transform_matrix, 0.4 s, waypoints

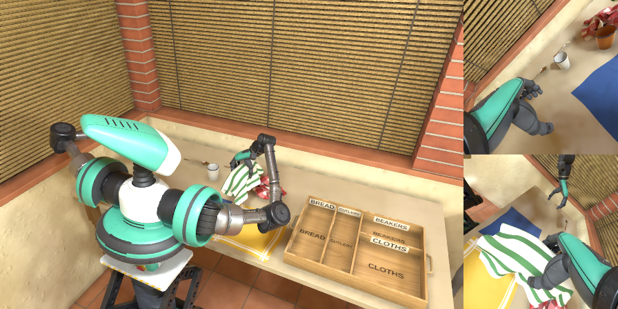R 494 -151 1051, 0 1 -100, 1 100 1, 64, tips 17 5 124, 21 85 125, 4 84 125, -13 84 121, -28 82 109. L 494 282 997, 1 -1 -100, -99 16 -1, 69, tips 15 -5 124, 21 -89 125, 4 -89 125, -13 -90 122, -28 -92 108. Base. Camera -602 -630 1915, 76 37 -54, 43 -90 -1
right matrix: -1.000 0.007 0.005 0.494 0.007 1.000 0.013 -0.151 -0.005 0.013 -1.000 1.051; gripper: 0.064; thumb: 0.017 0.005 0.124; index: 0.021 0.085 0.125; middle: 0.004 0.084 0.125; ring: -0.013 0.084 0.121; little: -0.028 0.082 0.109
left matrix: -0.161 -0.987 0.009 0.494 -0.987 0.161 -0.007 0.282 0.005 -0.010 -1.000 0.997; gripper: 0.069; thumb: 0.015 -0.005 0.124; index: 0.021 -0.089 0.125; middle: 0.004 -0.089 0.125; ring: -0.013 -0.090 0.122; little: -0.028 -0.092 0.108
base: 0.000 0.000 0.000

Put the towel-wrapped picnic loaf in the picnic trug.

right matrix: -1.000 0.007 0.005 0.495 0.007 1.000 0.012 -0.150 -0.005 0.012 -1.000 1.051; gripper: 0.049; thumb: 0.016 0.027 0.122; index: 0.020 0.074 0.124; middle: 0.004 0.078 0.124; ring: -0.013 0.081 0.121; little: -0.028 0.081 0.109
left matrix: -0.161 -0.987 0.008 0.494 -0.987 0.161 -0.008 0.283 0.006 -0.010 -1.000 0.996; gripper: 0.070; middle: 0.004 -0.090 0.125
base: -0.001 -0.004 0.000
